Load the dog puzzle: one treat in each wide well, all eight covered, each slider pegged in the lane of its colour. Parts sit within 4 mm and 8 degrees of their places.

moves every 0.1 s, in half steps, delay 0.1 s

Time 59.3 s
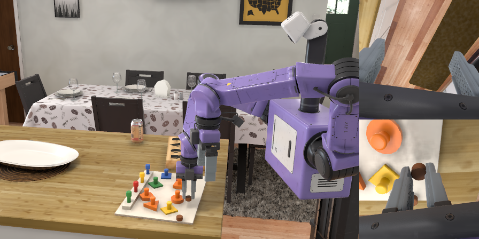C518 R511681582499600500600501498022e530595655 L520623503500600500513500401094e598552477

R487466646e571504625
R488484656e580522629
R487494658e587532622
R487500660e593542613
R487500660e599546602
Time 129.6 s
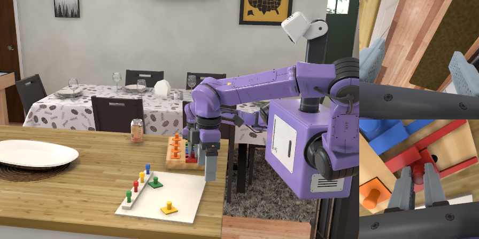C518 R517683681500600500594500467018e597643700 L520623503500600500513500401094e598552477

hold
hold
hold
hold
R500500500500500500528
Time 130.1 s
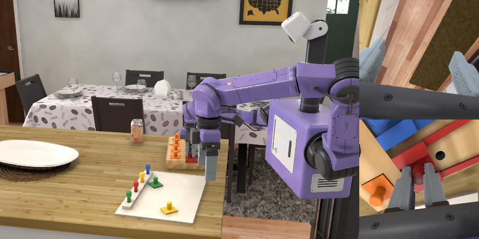C518 R516683681500600500594500467018e596642700 L520623504500600500513500401094e598552477

hold
hold
R500500500
R500494500
R500482500
R500466500
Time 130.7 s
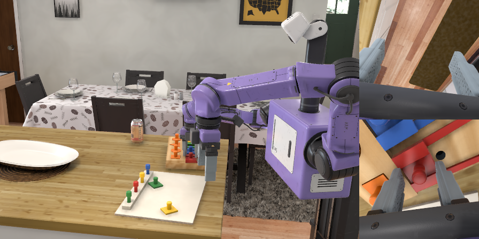C518 R516683681500600500594500467046e596642700 L520623503500600500513500401094e598552477

R498454498
R490450486500504500500
R476456463500512500500
R459466437500522500500
R444478417500532500500
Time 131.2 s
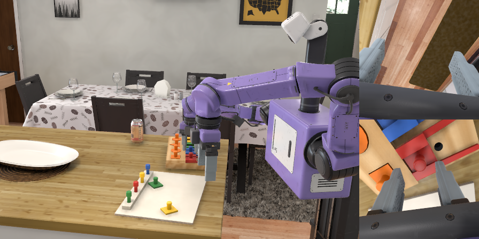C518 R514675678500600500593500464046e591633703 L520623504500600500513500401094e598552477

R433486402500538500500
R428492395500542500500
R426496393500544502500
R426498391500548502500
R427500389497548504500e386384422
